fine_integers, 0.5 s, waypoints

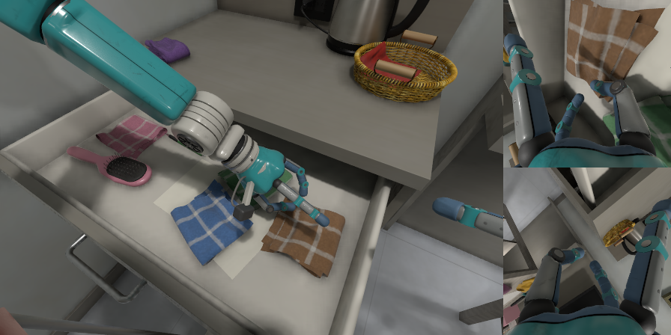R 345 -130 238, 77 18 -61, 59 15 79, 16, tips 0 -15 123, 96 0 109, 0 15 123, -96 0 108. L 395 100 46, 26 -66 -70, -82 24 -53, 18, tips 0 16 123, 93 0 111, 0 -16 123, -102 0 103. Base. Head 31 49. Camera 143 41 412, 56 34 -75, 52 -85 0
34520,-13000,23764,14903,18985,9296,1646,0,-1492,12327,9551,0,10925,0,1493,12334,-9645,0,10832,39544,10046,4569,14643,-23586,11424,1780,0,1557,12302,9335,0,11109,0,-1563,12285,-10175,0,10278,0,0,0,5480,8490

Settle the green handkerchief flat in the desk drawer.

34516,-13004,23761,14903,18986,9295,1638,0,-1526,12306,9668,0,10856,0,1491,12262,-9662,0,10867,39848,9723,4443,14649,-23492,11391,1763,0,1594,12325,9633,0,10818,0,-1625,12262,-10251,0,10004,12,1,1,5460,8463
